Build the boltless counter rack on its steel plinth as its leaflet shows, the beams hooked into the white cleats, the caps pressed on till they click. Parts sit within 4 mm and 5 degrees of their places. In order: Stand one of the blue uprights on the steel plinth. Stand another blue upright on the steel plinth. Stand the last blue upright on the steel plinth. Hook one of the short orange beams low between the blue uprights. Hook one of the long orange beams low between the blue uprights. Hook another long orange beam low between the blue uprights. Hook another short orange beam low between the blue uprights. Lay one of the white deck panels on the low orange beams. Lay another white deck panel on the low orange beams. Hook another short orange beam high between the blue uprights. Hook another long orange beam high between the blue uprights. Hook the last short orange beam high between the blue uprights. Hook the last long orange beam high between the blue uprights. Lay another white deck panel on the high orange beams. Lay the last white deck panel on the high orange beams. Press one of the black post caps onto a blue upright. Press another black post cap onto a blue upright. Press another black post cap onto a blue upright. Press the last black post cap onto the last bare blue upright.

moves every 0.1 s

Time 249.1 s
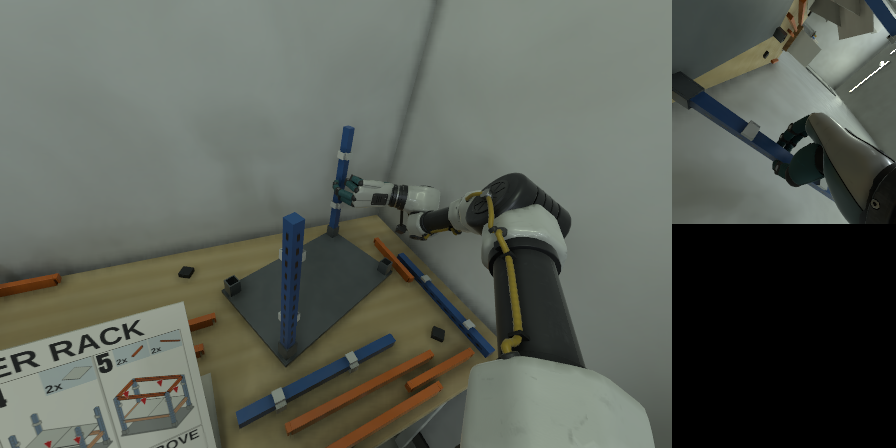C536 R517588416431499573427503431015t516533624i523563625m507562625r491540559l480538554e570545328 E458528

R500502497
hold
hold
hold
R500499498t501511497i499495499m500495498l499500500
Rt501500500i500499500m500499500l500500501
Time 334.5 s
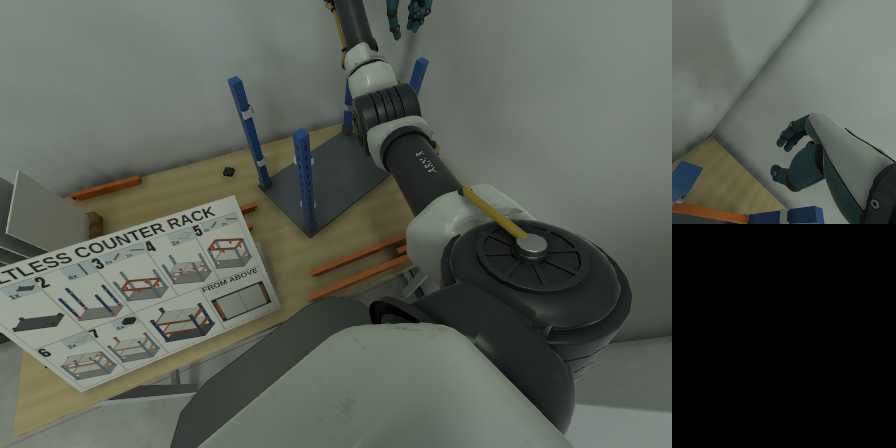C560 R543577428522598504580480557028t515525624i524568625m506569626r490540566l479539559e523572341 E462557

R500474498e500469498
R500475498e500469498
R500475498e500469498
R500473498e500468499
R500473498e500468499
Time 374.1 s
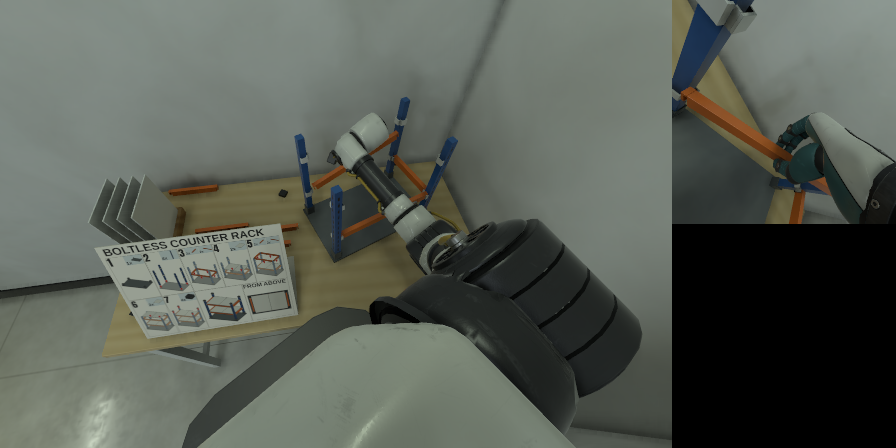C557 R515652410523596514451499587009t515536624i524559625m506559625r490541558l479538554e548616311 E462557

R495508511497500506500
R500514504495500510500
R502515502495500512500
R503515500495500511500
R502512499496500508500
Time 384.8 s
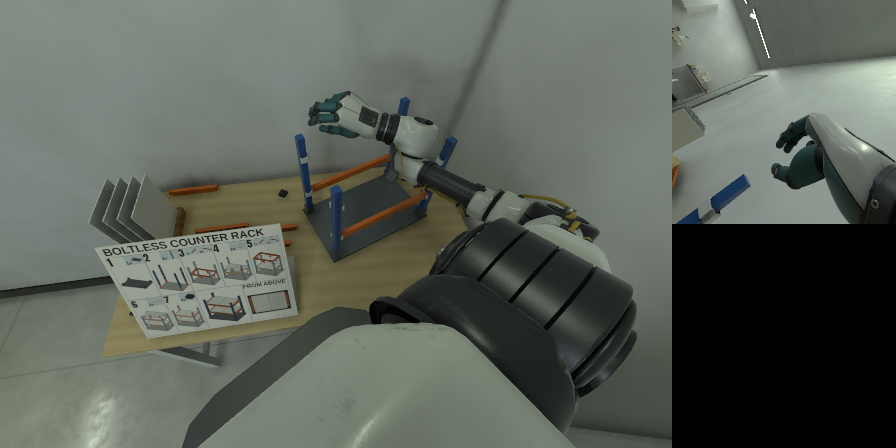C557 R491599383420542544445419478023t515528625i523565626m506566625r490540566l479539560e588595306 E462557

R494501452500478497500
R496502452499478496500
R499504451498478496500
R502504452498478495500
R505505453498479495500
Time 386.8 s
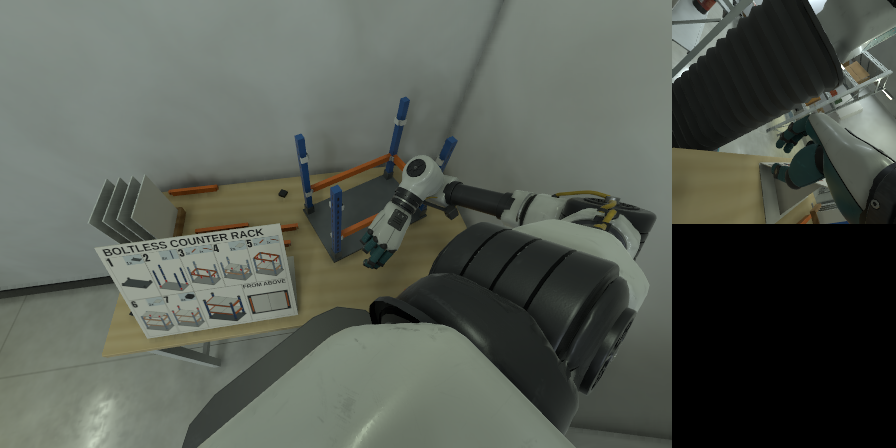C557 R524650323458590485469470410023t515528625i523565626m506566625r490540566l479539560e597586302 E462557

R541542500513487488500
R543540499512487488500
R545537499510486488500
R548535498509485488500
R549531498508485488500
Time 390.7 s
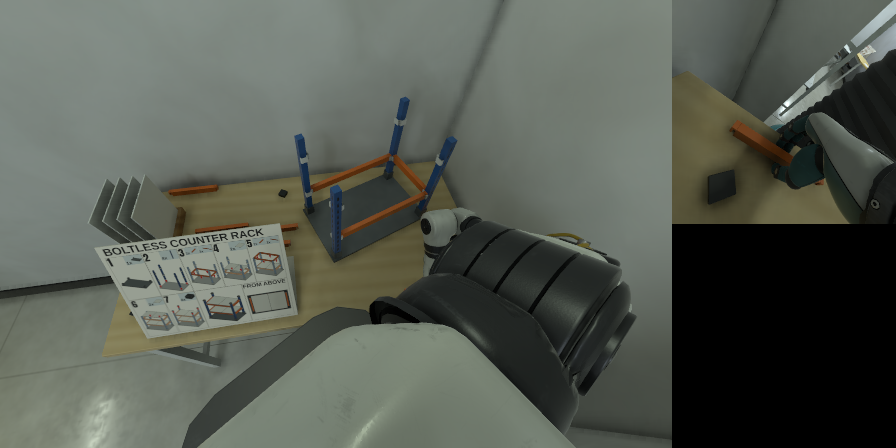C557 R574697321500600500514500401023t515528625i523565626m506566625r490540566l479539560e591600293 E462557

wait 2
Rt500506500i500495500m500496500
hold
Rt500506500i500494500m500496500
Rt500505500i500494500m500495500
Rt500501500i500494500
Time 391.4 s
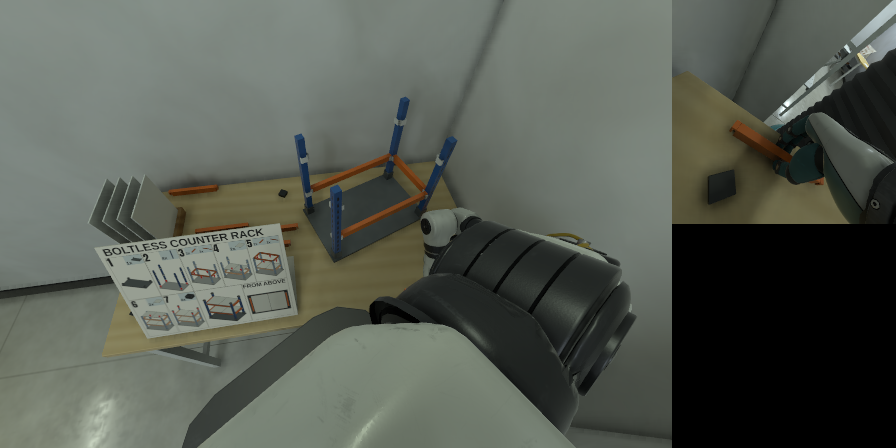C557 R574697321500600500514500401011t515533625i524559626m506560625r490540566l479539560e591600293 E462557

Ri500499499m500495500
Rt501507498i499496498m500499499
Rt502516495i499494498m500497498r500500498l500500498
Rt503523492i498490497m499494496r500500497
Rt502522492i498489496m499492496l501500497
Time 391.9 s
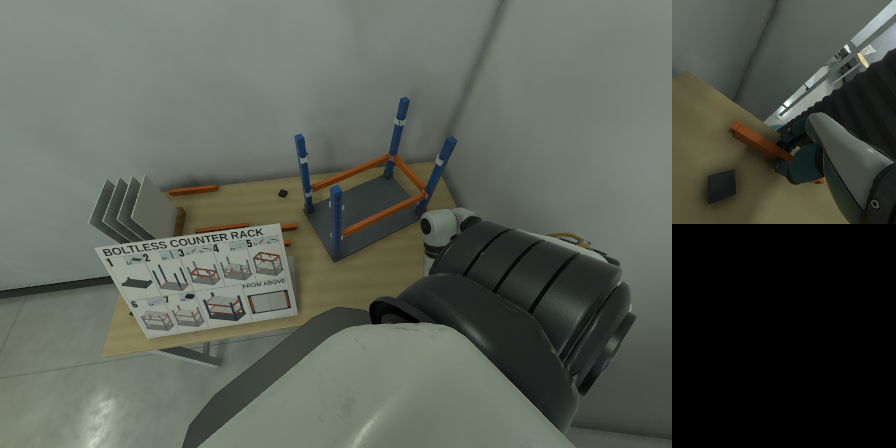C557 R574697322500600500514500401009t515535624i524559626m506559625r490540564l478539558e591600293 E462557

R499499499i498488495m499491496r500500497
Rr500500497l501501497
hold
Ri498489496r500500497l500500498
Rl500500498
Rr500501498l501498500
Ri498491497
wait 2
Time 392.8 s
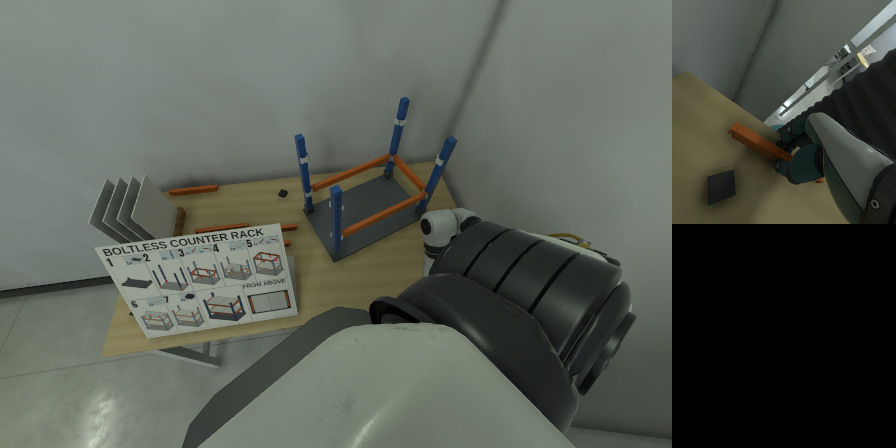C557 R574697321500600500514500401009t514535624i524558626m506559625r490541559l479538554e591600293 E462557

hold
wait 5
R499491500
R499483500
R499474501
R499471501
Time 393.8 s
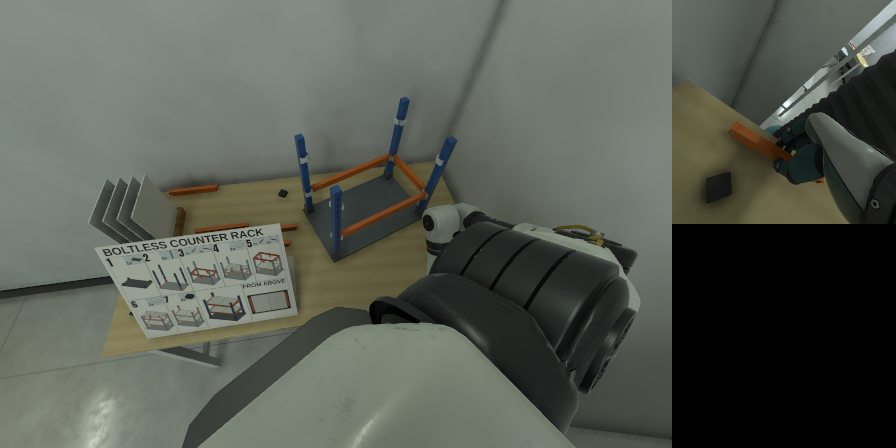C557 R574693321500600500514500401009t515535624i524558626m506559625r490541559l479538554e594596294 E462557

R498472500
R498478499
R498486500
R499492501
hold
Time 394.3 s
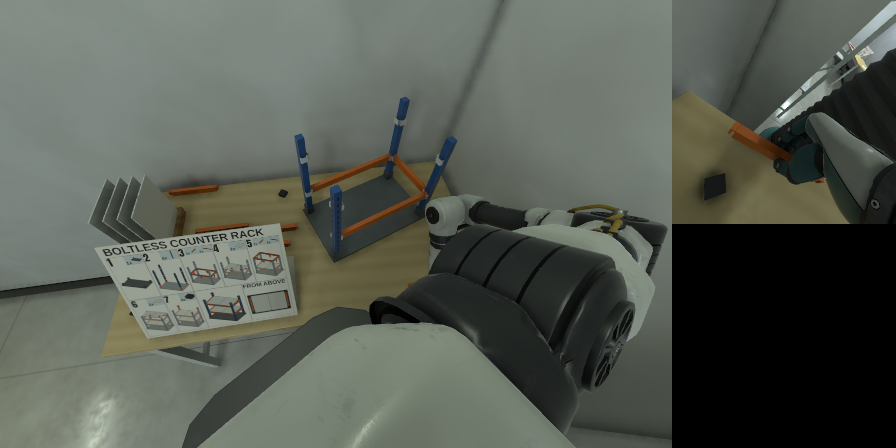C557 R574684321500600500514500401009t515535624i524558626m506559625r490541559l479538554e599587297 E462557

hold
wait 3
R491492508502501499500
R482486517505502497500
R472477527508503496500
R467473533510504495500
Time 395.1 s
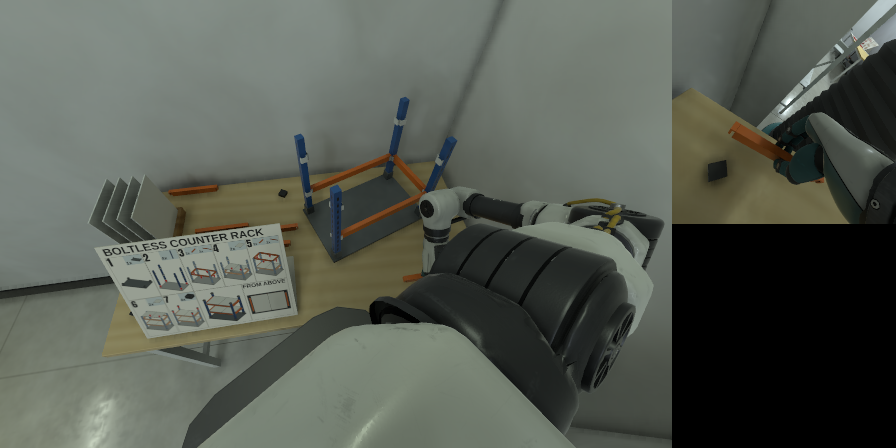C557 R569680327503600506512505401009t515535624i524558626m506559625r490541559l479538554e598586300 E462557

R465469538511505496500
R466468540512507497500
R468468541512508500500
R470467542511509501500
R472466543510510503500
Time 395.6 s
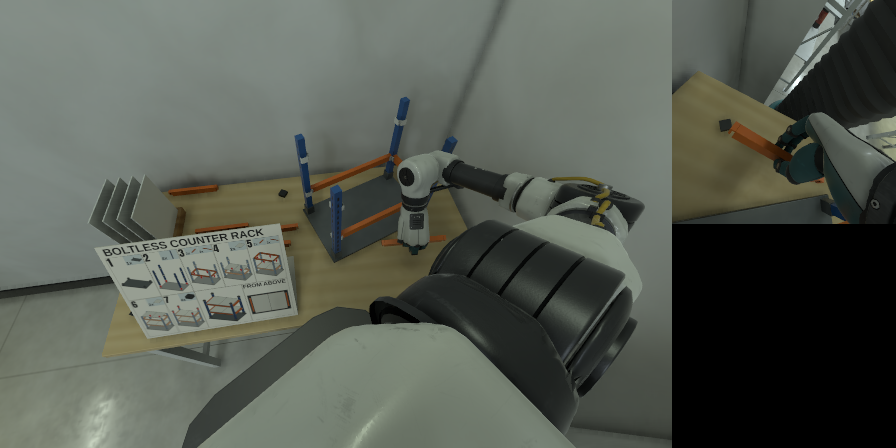C557 R554665347508597524501524403009t515535624i524558626m506559625r490541559l479538554e594585308 E462557

R473465542510510503500
R474463541510511504500
R473462540510512506500
R471465536509513508500
R469471532508515510500
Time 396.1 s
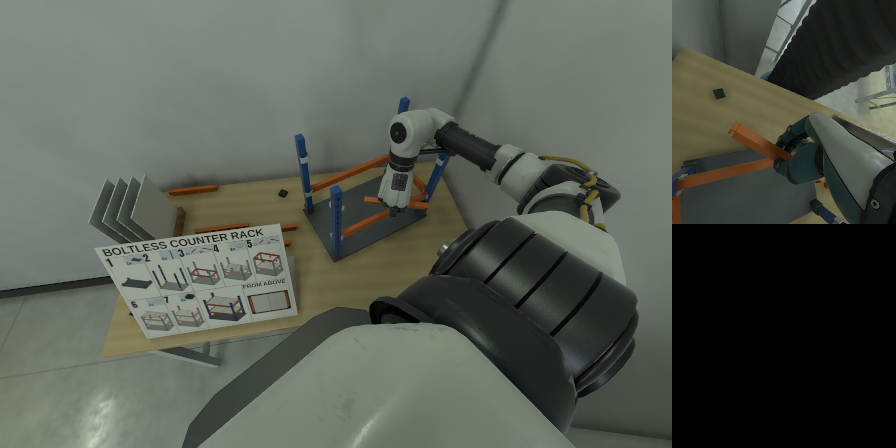C557 R541648367506593537480537409009t515535624i524558626m506559625r490541559l479538554e588584315 E462557

R467479526506516512500
R467486521505516513500
R468493516504516513500
R468498513502516514500
R467501510501516514500
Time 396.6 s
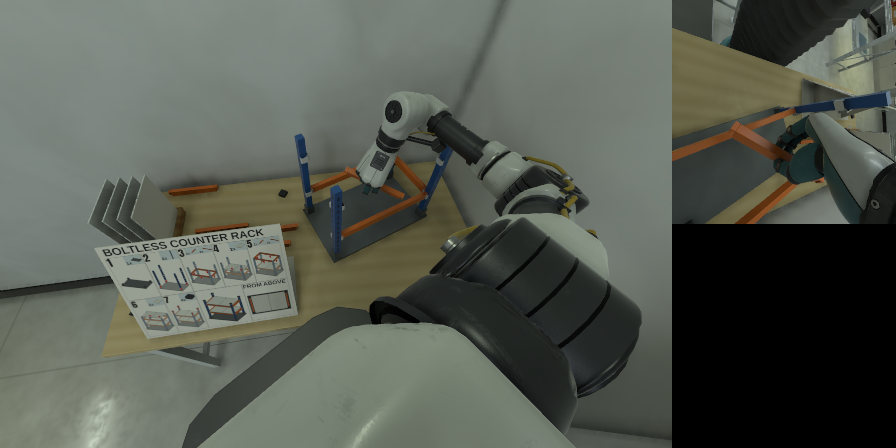C557 R526642377498590543450536421009t515535624i524558626m506559625r490541559l479538554e582589318 E462557

R468503508500515515500
R468503507499515515500
R469503506498516514500
R469505503497516514500
R469508498496515513500
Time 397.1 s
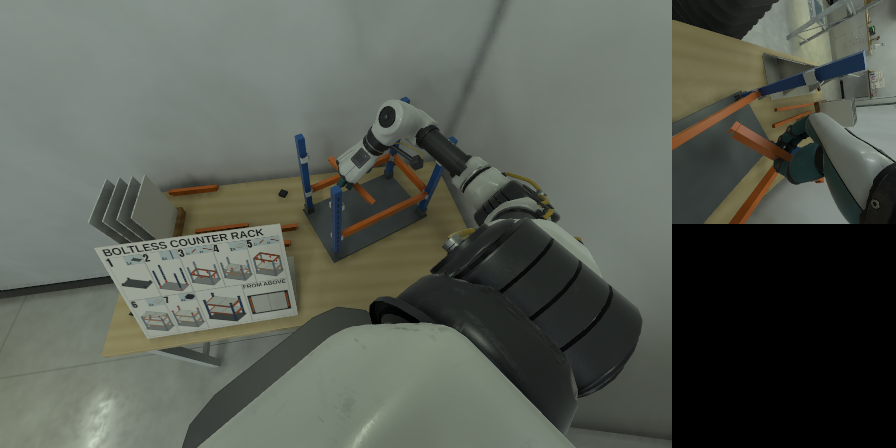C557 R510645381488590542424519438009t515535624i524558626m506559625r490541559l479538554e577597316 E462557

R472512491495514512500
R475513486494513511500
R481512486495510509500
R486508489496507506500
R492504493498504503500
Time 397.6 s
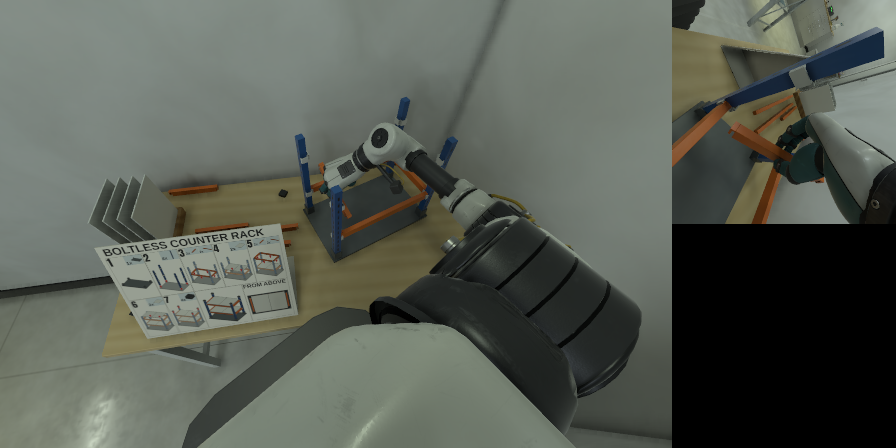C557 R499651376481591537412500453009t515535624i524558626m506559625r490541559l479538554e574604311 E462557

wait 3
R499499499500500500500
hold
R499498499
hold
hold
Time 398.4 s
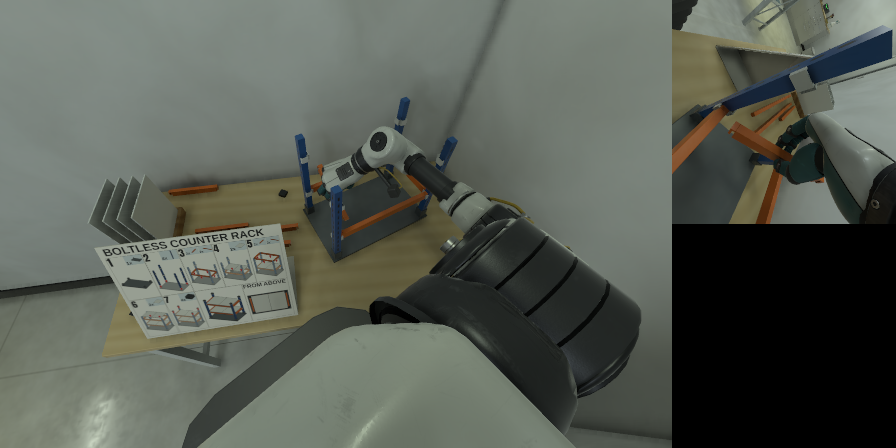C557 R499651376480591537411499454009t515535624i524558626m506559625r490541559l479538554e574605311 E462557

hold
hold
hold
R500499499
R500499498
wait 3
R494498496500500501500
R487499493500500502500
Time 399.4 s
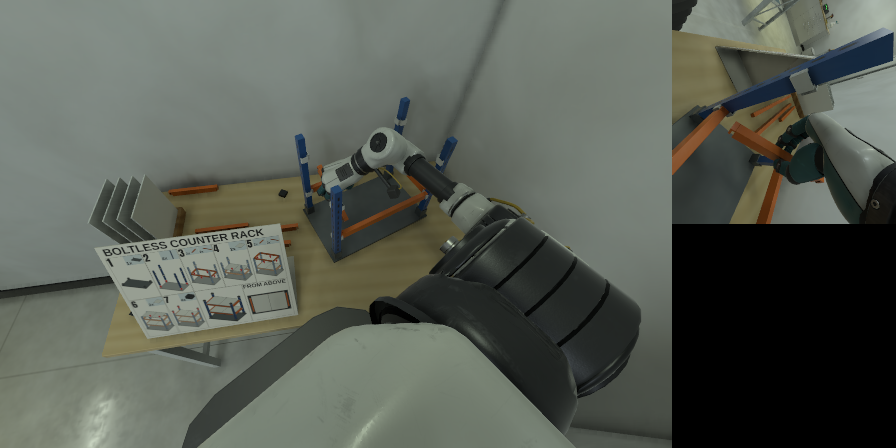C557 R498652375479591537411498454009t515535624i524558626m506559625r490541559l479538554e574605310 E462557

R481499489
R478499488
R481501490497500499500
R486505493494500497500
R492508498490500495500
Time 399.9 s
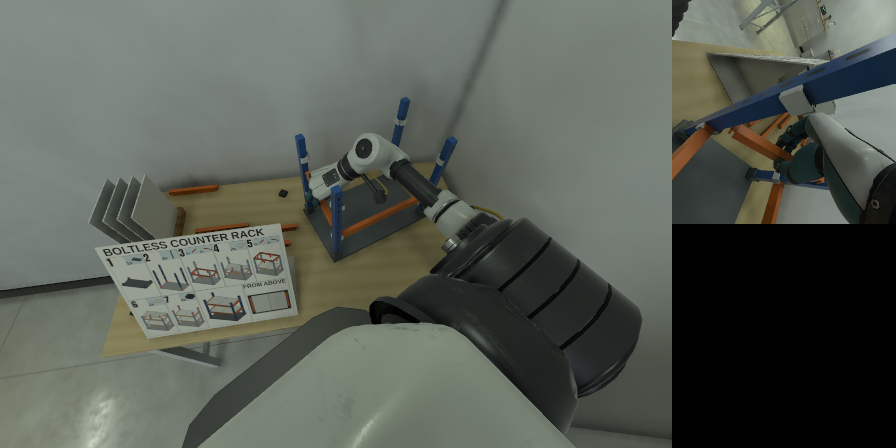C557 R490654371481593532411497455009t515535624i524558626m506559625r490541559l479538554e568609309 E462557

R496512501487500493500
R497513503485500492500
R497513502485500492500
R498510502488500493500
R499507500491500494500
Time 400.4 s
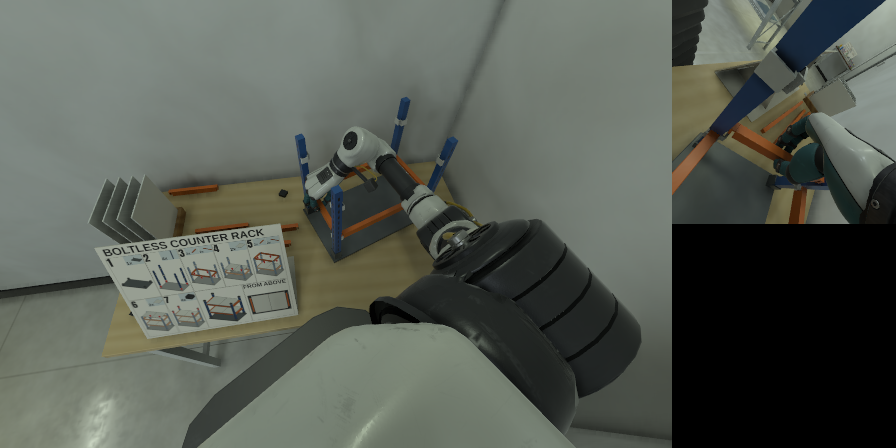C557 R489660371492599510411498455009t515535624i524558626m506559625r490541559l479538554e555611315 E462557

R499505500494500496500
R499505499496500497500
R500505498497500498500
R500505497
R500504498497500498500
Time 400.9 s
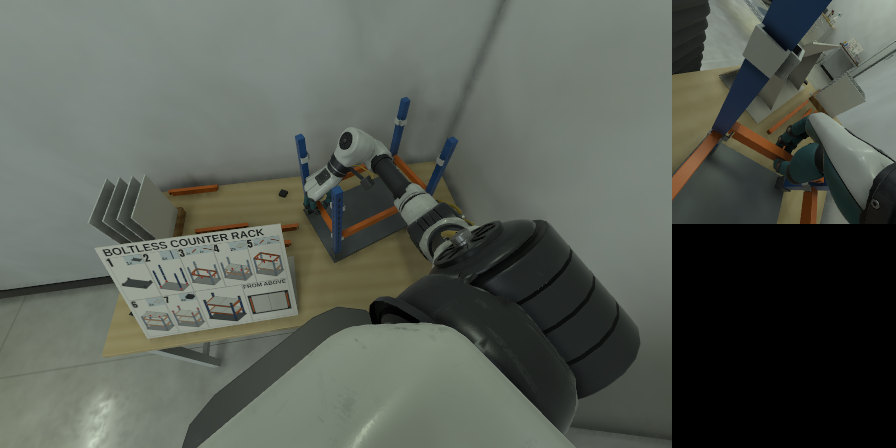C557 R489664371496600504411498455009t515535624i524558626m506559625r490541559l479538554e550611317 E462557

R500503499496500498500
R499501500496500498500
R499501500
R499500500499500499500
R499499500
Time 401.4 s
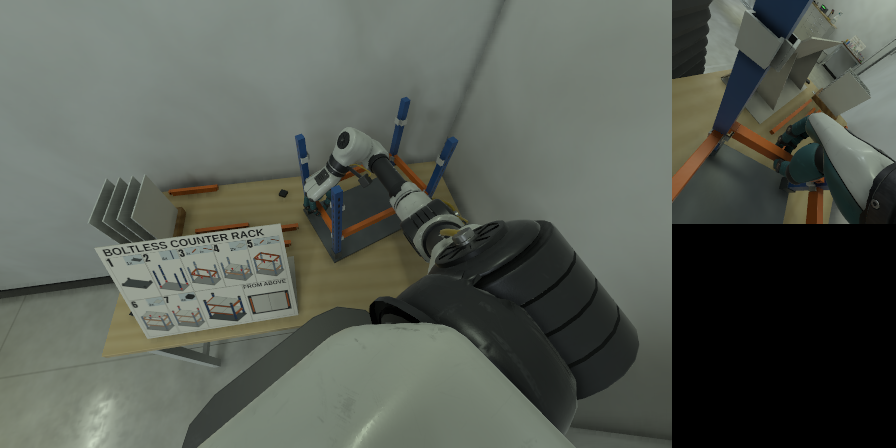C557 R489665371499600499411498455009t515535624i524558626m506559625r490541559l479538554e547611318 E462557

hold
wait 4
R500500499
R500502499
R500504499
R500505499
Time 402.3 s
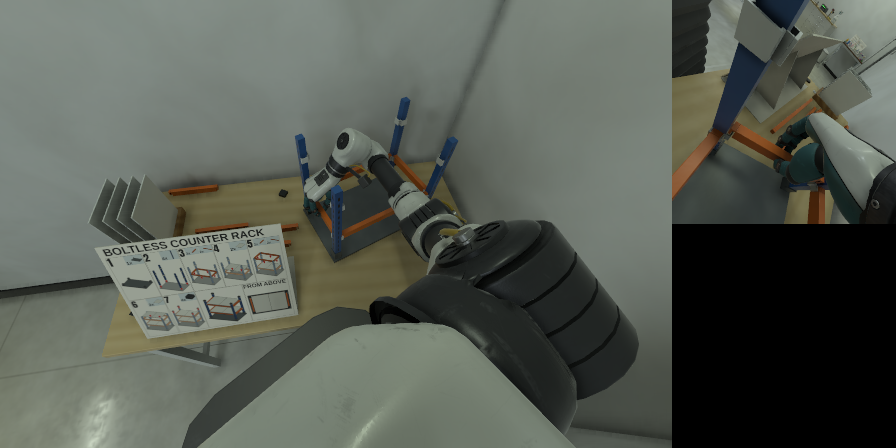C557 R489667371499600499411499455009t515535624i524558626m506559625r490541559l479538554e546611319 E462557

R500506499
R500506499
R499504499
R499502499
hold
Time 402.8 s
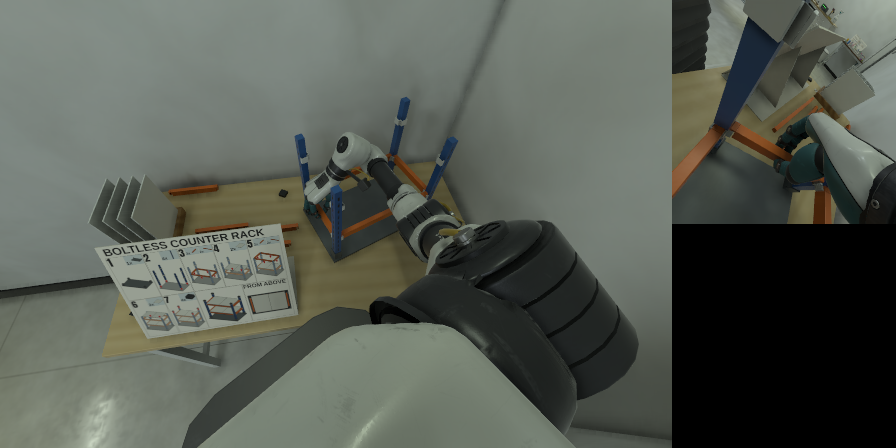C557 R489669372499600499411498455009t515535624i524558626m506559625r490541559l479538554e545611319 E462557

hold
hold
R500500499499501500500
hold
R500500499500500500500
hold
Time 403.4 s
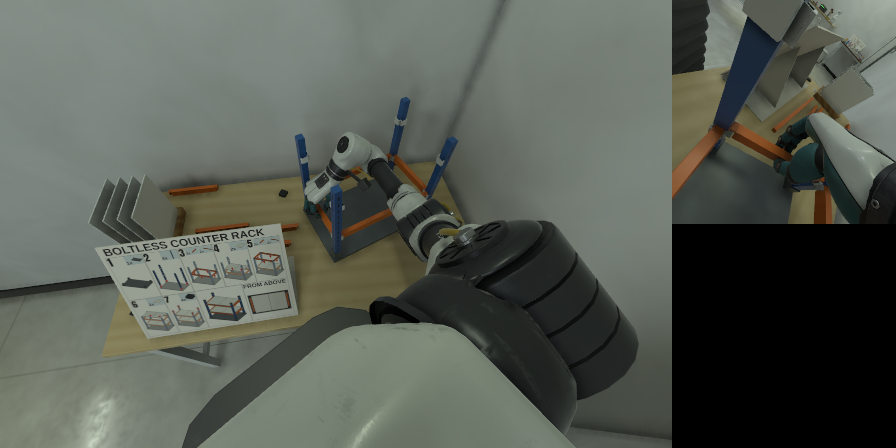C557 R489669372498600499410498456009t514535624i524558626m506559625r490541559l479538554e545611319 E462557

hold
Rt502516495i499493498m500493497
Rt501505498i500498499m500498499
Rt500499500i500501500m500501500
Rt500497500i500503500m500503500
Rt500495500i500505500m500505500
Rt500490500i500510500m500510500r500500502l500500502
Rt500493500i499508500m500506500r500499504
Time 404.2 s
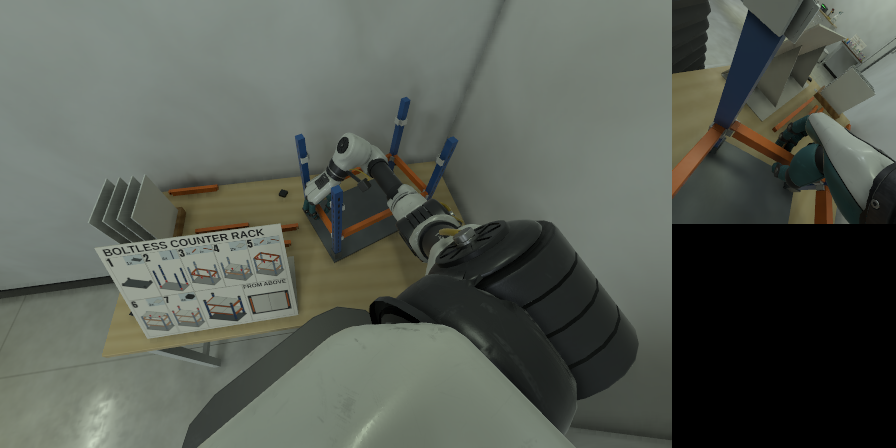C557 R489670372499600499410498455025t515527624i525567626m506568625r490541560l479538555e545611318 E462557

Ri499504500r500499504l500501504
Rr500500504
Rl500501503
R500496498r500500502
R500486498r500500502
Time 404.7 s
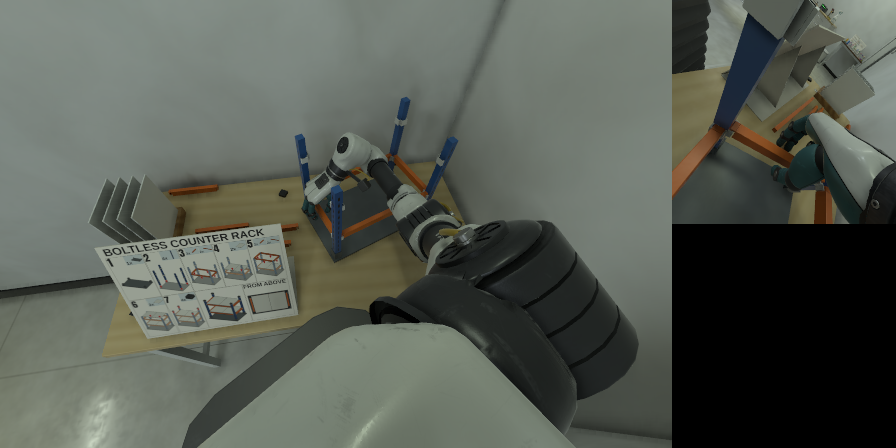C557 R489669371499600499410498455029t514525624i524569626m506569625r490540565l479539560e545611318 E462557

R500473499
R499460501
R498453501
R497446502500500501500
R497441502
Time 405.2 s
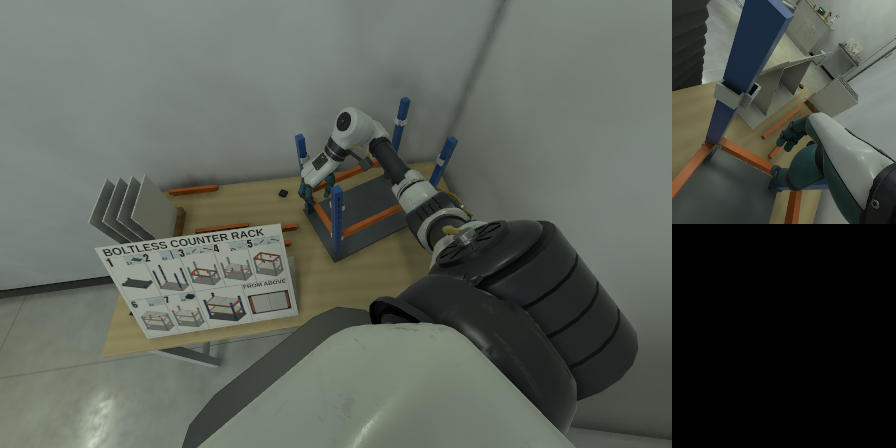C557 R488649372498600499410498455029t514525624i524569626m506569625r490540566l479539560e549608321 E462557

R497439503500501500500
R495439504
R493440508500502499500
R489440511501503498500
R485442515501506497500
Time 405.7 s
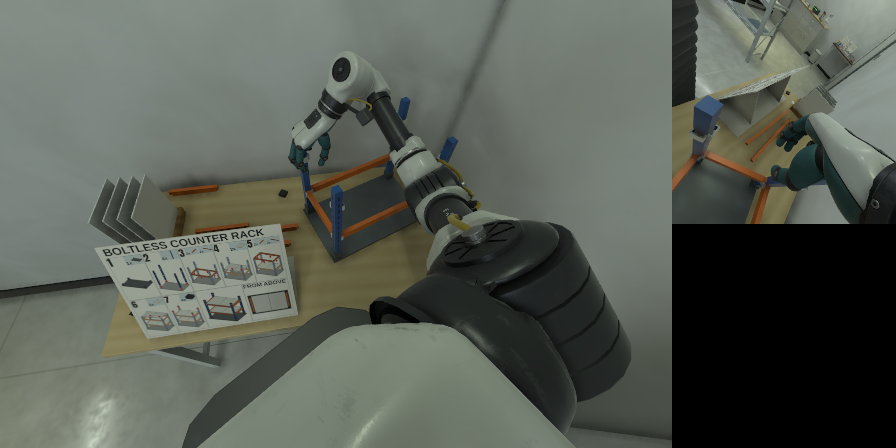C557 R485621376500600500409500458029t514525624i524569626m506569625r490540566l479539560e547600329 E462557

R479448516500509498500
R472464516497514498500
R466484514495518498500
R460502511494520498500
R458512509494520499500
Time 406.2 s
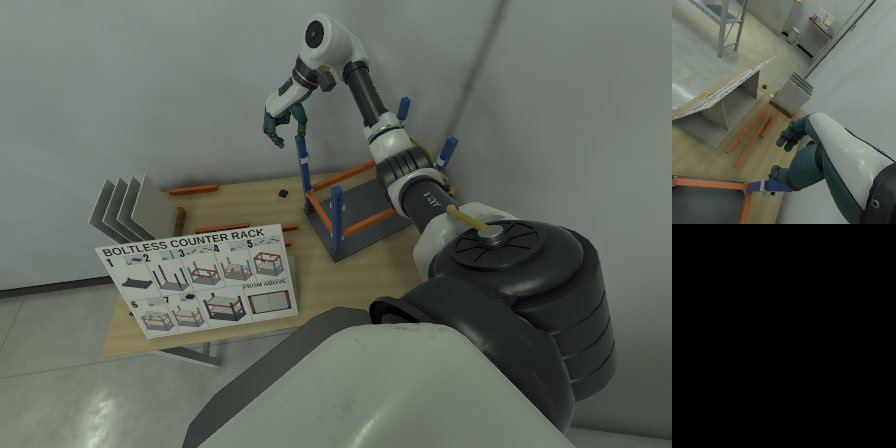C557 R471611383502600493401501483029t514525624i524569626m506569625r490540566l479539560e533593335 E462557

R456518506494520499500
R455520504494519499500
R456519502495518498500
R459517500495517498500
R466514499497514499500
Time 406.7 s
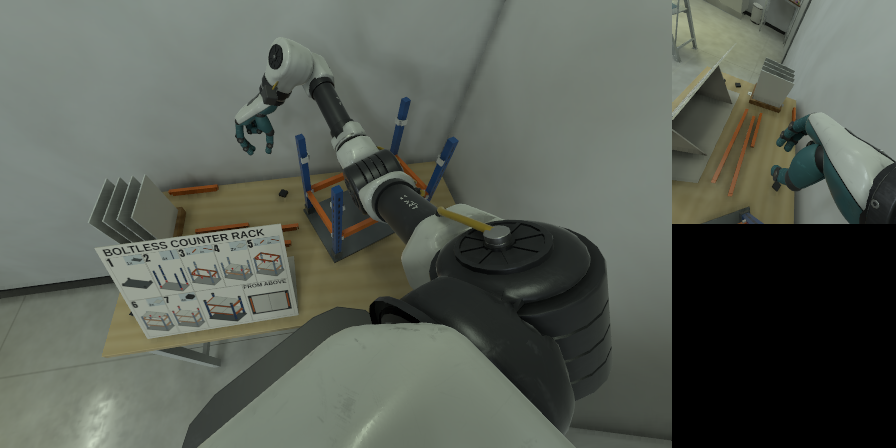C557 R450620385502598482401504513029t514525624i524569626m506569625r490540566l479539560e518593333 E462557

R475510498498510499500
R486505498
R494501498500502500500
hold
hold
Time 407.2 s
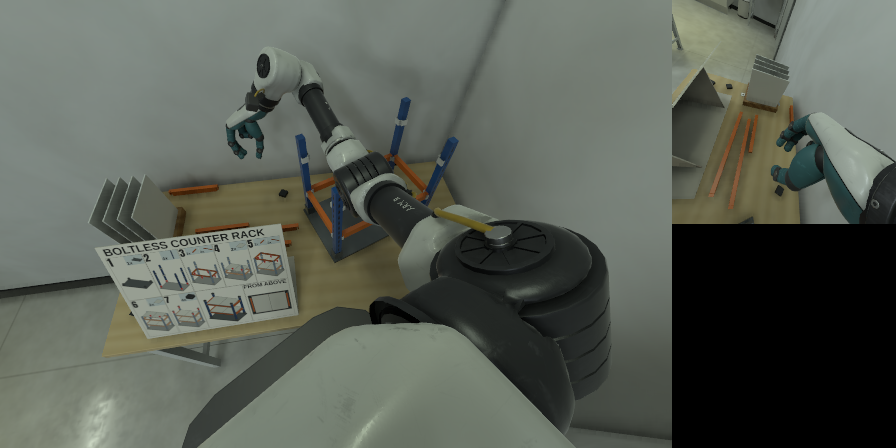C557 R445622385501598480402505520029t514525624i524569626m506569625r490540566l479539560e514594332 E462557

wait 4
R500498498
hold
hold
R500498498 B502503502
B508511510
B517522520
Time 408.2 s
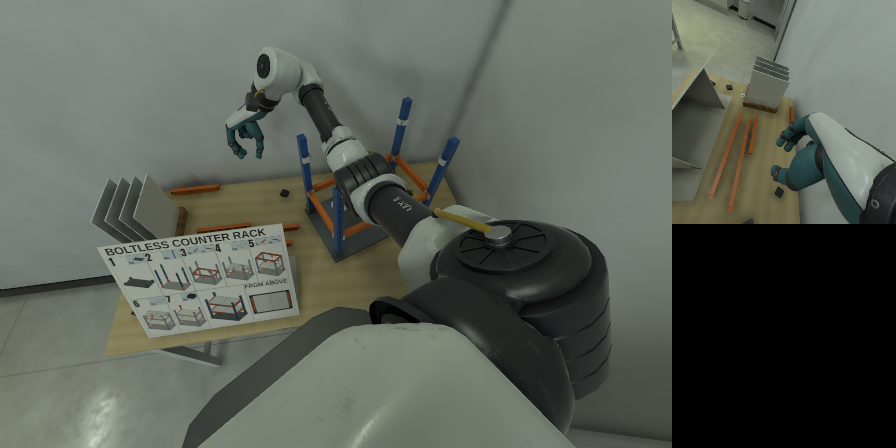C557 R445622385500598480402504520029t514525624i524569626m506569625r490540566l479539560e511594332 E462557

B526533531
B532542538
B536549544
B538552546
B537551546
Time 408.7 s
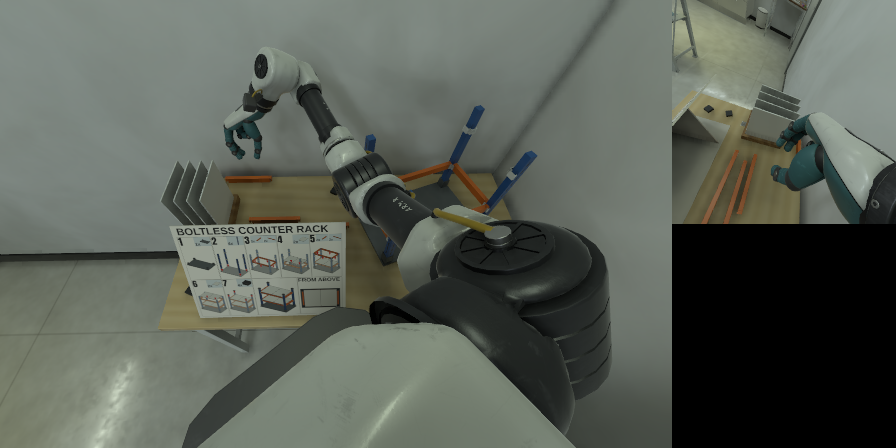C557 R444623384501598480402505520029t514525624i524569626m506569625r490540566l479539560e514594331 E462557

R504497498 B534546542
B528538535
B521528526
B512516515
hold
